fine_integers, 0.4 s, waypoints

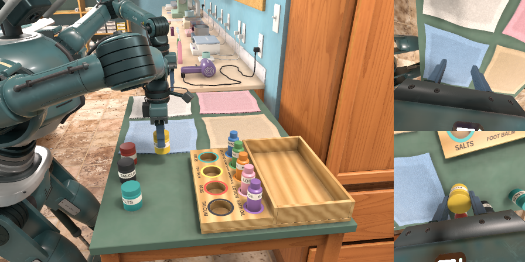R 369 -29 87, 0 0 -100, -1 -100 0, 45. L 379 229 154, 0 0 -100, 100 -1 0, 58. Base. Camera 396 -853 522, 8 89 -45, 99 -11 -2
36940,-2949,8712,-31406,121,33,4473,37903,22894,15424,22263,22096,-2,5847,0,0,0

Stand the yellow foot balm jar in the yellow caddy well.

47433,-11737,9633,-31402,127,75,3982,37931,22859,15418,22268,22101,0,5847,-12,17,0
